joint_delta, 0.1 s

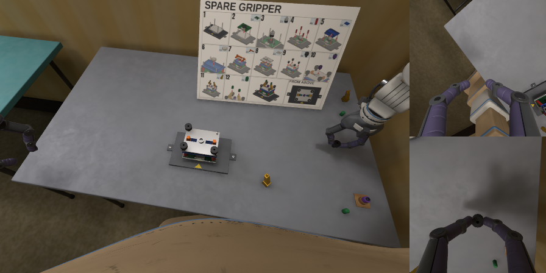R joints 91 63 -119 94 -61 -2 -122, 345 -460 66, 1 0 -100, -46 -89 0, 16, tips 0 -16 145, 0 16 146. L joints 128 63 -129 123 -77 11 -81, 308 397 219, 0 0 -100, 68 -73 0, 29, tips 0 23 146, 0 -22 146. Torso joints 521. Base. Head -5 60. Camera 86 -6 623, 50 -4 -87, -8 -100 0

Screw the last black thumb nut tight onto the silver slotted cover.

R525430490557485491555485t500515494i500477490 L500501500501500500500501t500500500i500500500 B500500500
